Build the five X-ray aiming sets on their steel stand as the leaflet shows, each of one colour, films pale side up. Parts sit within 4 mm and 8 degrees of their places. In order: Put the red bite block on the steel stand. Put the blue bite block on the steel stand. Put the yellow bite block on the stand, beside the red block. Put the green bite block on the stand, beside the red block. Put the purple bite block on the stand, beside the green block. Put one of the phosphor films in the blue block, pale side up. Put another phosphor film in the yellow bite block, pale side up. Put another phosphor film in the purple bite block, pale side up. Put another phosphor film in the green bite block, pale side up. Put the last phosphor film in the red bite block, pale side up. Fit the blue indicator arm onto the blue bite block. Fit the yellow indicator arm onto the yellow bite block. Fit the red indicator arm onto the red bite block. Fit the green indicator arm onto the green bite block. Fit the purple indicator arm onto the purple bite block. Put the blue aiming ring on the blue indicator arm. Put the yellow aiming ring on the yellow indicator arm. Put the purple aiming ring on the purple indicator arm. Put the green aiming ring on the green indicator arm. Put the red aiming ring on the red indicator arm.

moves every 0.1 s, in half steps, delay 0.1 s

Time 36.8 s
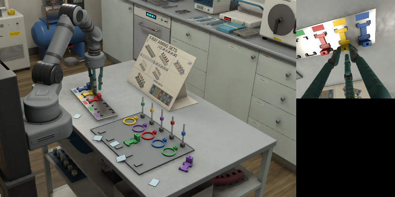C528 R435726706500600499414500551030e417615665

R500500500500500500500
hold
hold
hold
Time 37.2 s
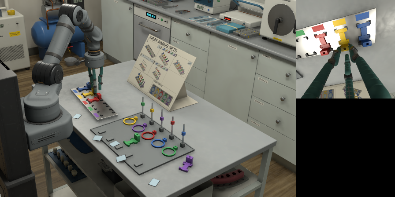C528 R435726706500600499414500551030e417615664

R500500500500500500512
hold
hold
hold
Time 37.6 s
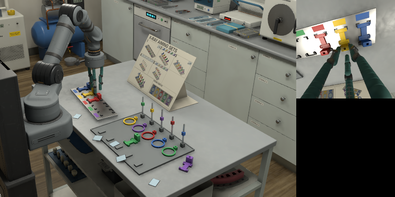C528 R435726706500600499414500551042e417615664

hold
R502480500
R505452495
R524444459500498500500
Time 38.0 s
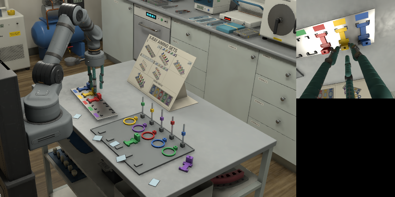C528 R435721706500600500414500551042e417613662

R548452418500496500500
R566468392
R571484381500496500500
R570494377498496500500
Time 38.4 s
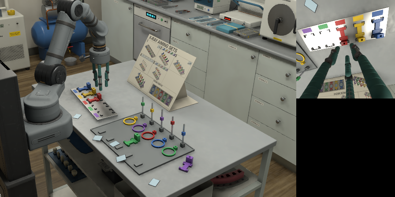C528 R446714688500600501413500549042e420605650

R568498376496496501500
R570500377
R572502377498496500500
R570504377498496500500
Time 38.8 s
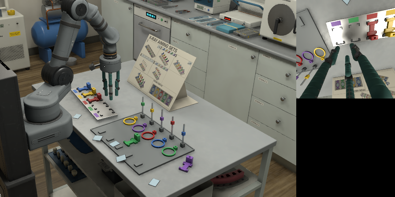C528 R463714658500600501411500546042e430598631

R568504376
R570506377496498499500
R570508377496496499500e549502452
R568508376498496500500
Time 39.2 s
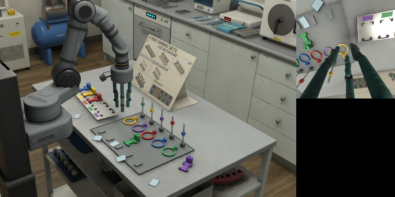C528 R478715632500600501410500544042e440597619

R566510376498496500500
R563514384
R557518399498498500500
R543520427
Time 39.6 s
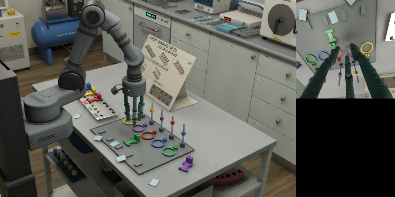C528 R490717610500600501409499542042e450598609

R525522455
R511516479
R503506494
hold
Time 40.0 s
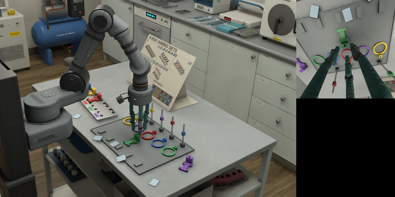C528 R495721601500600501409499541042e459601603

R500500500498498500500
hold
hold
R500508500
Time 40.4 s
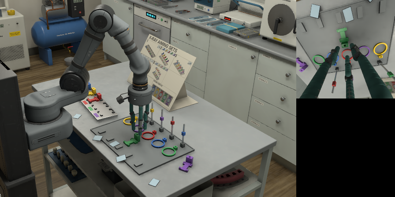C528 R495721601500600500408500540042e459601603

R500516498500500498500
R500524498
R500528500
R500524502
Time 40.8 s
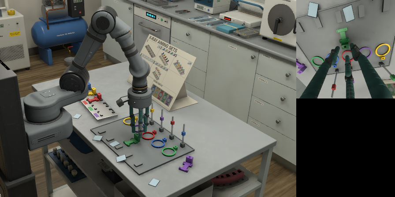C528 R495726601500600500408500540042e462603603

R500516502
R500508500
R500504500
hold
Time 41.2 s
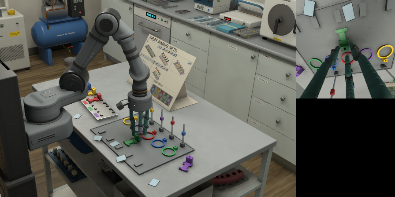C528 R495728601500600500408500540042e464604603

hold
hold
R500500500500500500486
hold
hold
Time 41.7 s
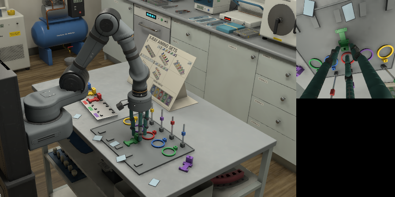C528 R495728601500600500409500540038e464604603

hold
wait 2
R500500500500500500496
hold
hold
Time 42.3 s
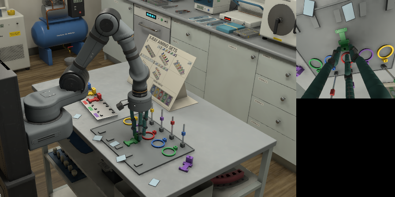C528 R495728601500600500409500540031e464604603

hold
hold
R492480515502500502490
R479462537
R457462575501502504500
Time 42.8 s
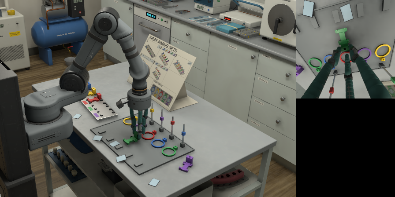C528 R494726603500600501409500541030e463603603

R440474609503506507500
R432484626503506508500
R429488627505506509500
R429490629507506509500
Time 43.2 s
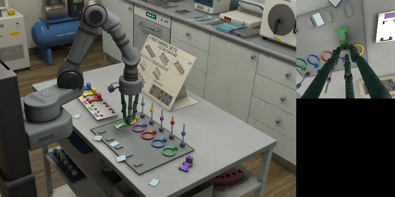C528 R481720627495600502410495544032e450600615

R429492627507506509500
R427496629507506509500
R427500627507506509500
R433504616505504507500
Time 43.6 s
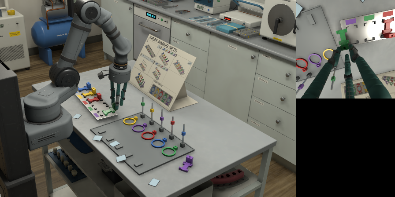C528 R463719658489599505413488548030e439601632

R441510603505504507500
R457520575
R474524543504502503500
R489516519
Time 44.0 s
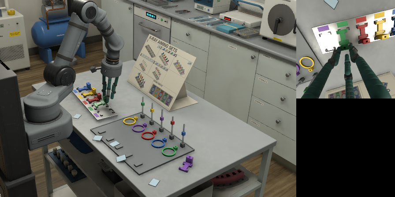C528 R453722674486599506415485550030e436604641

hold
R502500500502500500500
hold
hold
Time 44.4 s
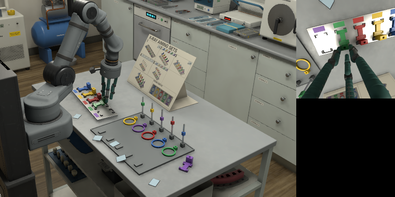C528 R452723675486599508415483550030e437605642

R502502500494498515500
R502502500486496528500
R506504503486494530500
R504504503490496527500
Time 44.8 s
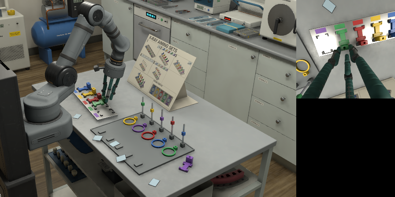C528 R453723675470595499417474549030e446610647

R500502502496498516500
hold
hold
hold
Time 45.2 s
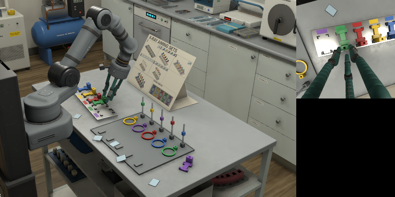C528 R453723676463593497418469549030e450613648

R500502498
R500506498498502500500
R500510500
R500510500
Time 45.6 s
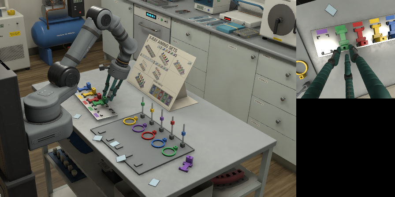C528 R453724675464593497419470550030e450613648

R500508498
R503504492
R503502494498502498500
R502504498493502495500
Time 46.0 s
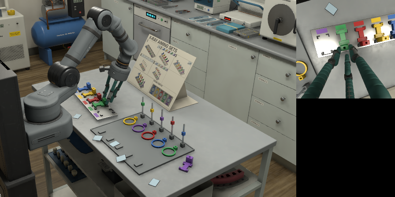C528 R453726675464593497419470550030e451614649

R504504503491502493500
R506504503
R506502503501500494500
R504500501503500492500
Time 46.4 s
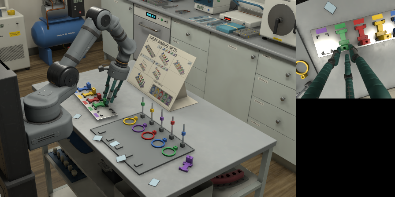C528 R454727675468594494419475553030e449614650

R502498500505498493500
R502498500503492496500
R502500500498492498500
R500502502495496493500
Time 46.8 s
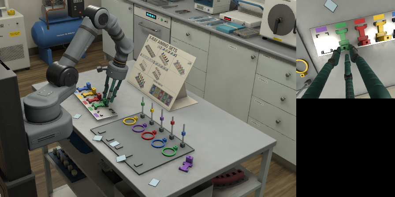C528 R453726675471595495416477549030e447613650

R498502502493500489500
R500504502493502489500
R500504502495502493500
hold
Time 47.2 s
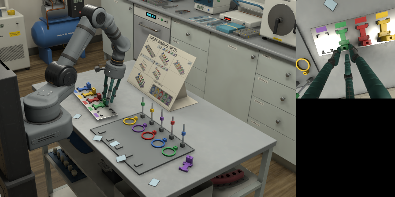C528 R453727676477597490415485551030e444613652

hold
R500500500500500498512
hold
hold
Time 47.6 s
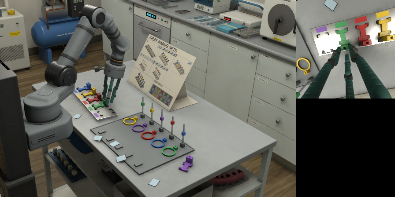C528 R453727676478597489415486551037e443613652

R500500500
R502496500
R508472503
R516442502
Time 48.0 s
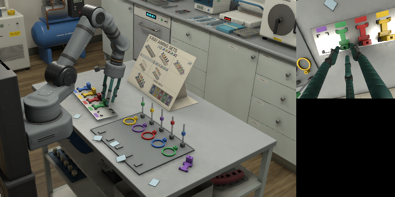C528 R454726676478597489415486551042e443613652

R534412491500496500500e489472464
R555396471500494498500
R573408444501490496500
R587428415503488496500
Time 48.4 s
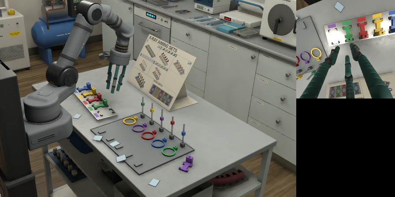C528 R465704670481598490413488547042e442605641

R591450400503486496500
R590466392501484494500
R589476387501484494500
R589480385501486494500
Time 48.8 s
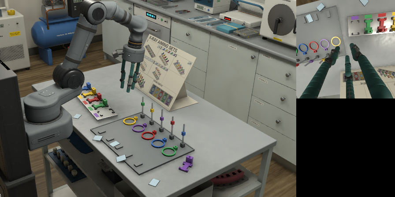C528 R482696650485599491408490538042e447601629

R589486385501486494500
R589490383503486494500
R587492385503486494500
R585494385503486494500
